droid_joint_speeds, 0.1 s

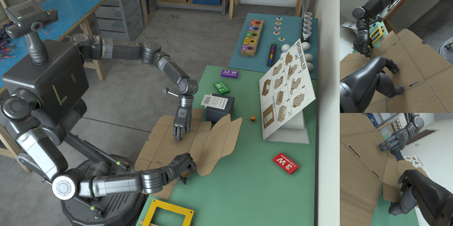R joints 52 22 -38 63 90 -54 -87, 641 -89 831, 47 29 -84, 3 94 34, 29, tips 16 16 107, 16 77 107, 6 43 74, -10 40 66, -21 39 60. L joints 73 33 -77 73 104 -63 -59, 534 108 817, 0 0 -100, -2 100 0, 45, tips 14 -17 124, 23 -76 125, 6 -77 125, -10 -40 66, -21 -39 60. Torso joints 261. Base. Camera 873 -703 1825, -30 64 -70, 94 34 -9

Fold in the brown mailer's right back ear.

[0.26, -0.02, -0.44, 0.44, -0.81, 0.02, 1.15, 0.71, 0.000, 0.000, 0.000, 0.000, 0.000, 0.000, 0.000, 0.000, 0.000, 0.000, 0.000, 0.000, 0.000, 0.000, 0.000, 0.00, 0.00, 0.00, 0.00, 0.00, 0.00, 0.00, 0.53, 0.000, 0.000, 0.000, 0.000, 0.000, 0.000, 0.000, 0.000, 0.000, 0.000, 0.000, 0.000, 0.000, 0.000, 0.000, 0.000, 0.000, 0.000, 0.00]
